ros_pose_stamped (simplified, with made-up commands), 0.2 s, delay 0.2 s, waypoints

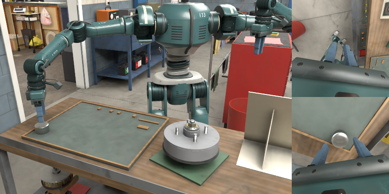R 337 -691 946, 1 -1 -100, 100 8 1, 69. L 300 271 1169, 0 0 -100, 54 -84 0, 22. Base. Camera 1386 -431 1444, -91 16 -39, 17 99 0
right_pose: {position: {x: 0.3369, y: -0.6910, z: 0.9459}, orientation: {x: 0.677, y: 0.736, z: 0.002, w: 0.008}}
right_gripper: {position: 0.0691}
left_pose: {position: {x: 0.3000, y: 0.2711, z: 1.1694}, orientation: {x: 0.959, y: 0.284, z: 0.000, w: 0.000}}
left_gripper: {position: 0.0224}
base: {forward: 0.0000, left: 0.0000, turn_left: 0.000}

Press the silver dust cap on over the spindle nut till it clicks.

right_pose: {position: {x: 0.3332, y: -0.7002, z: 0.9379}, orientation: {x: 0.677, y: 0.736, z: 0.000, w: 0.010}}
left_pose: {position: {x: 0.3002, y: 0.2707, z: 1.1688}, orientation: {x: 0.958, y: 0.285, z: 0.003, w: 0.003}}
base: {forward: 0.0001, left: 0.0001, turn_left: 0.000}
